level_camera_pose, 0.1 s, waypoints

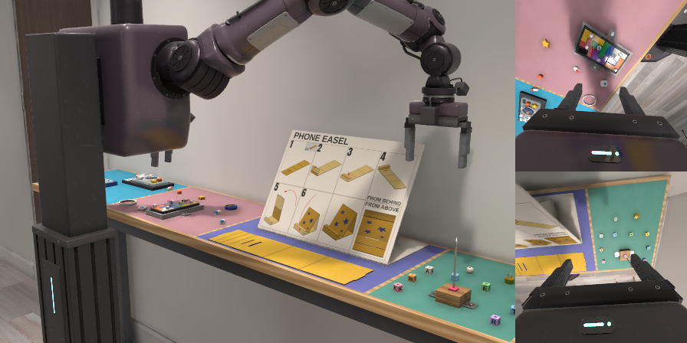R 376 226 1195, 0 100 0, 71 0 -70, 110. L -302 324 1737, -10 99 3, -36 -1 -93, 70. Base. Camera 1285, 0 20 98, 100 1 0
R594557549500600500571500430110 L425581684490599503464499407070 B500500500

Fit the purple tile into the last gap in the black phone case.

done
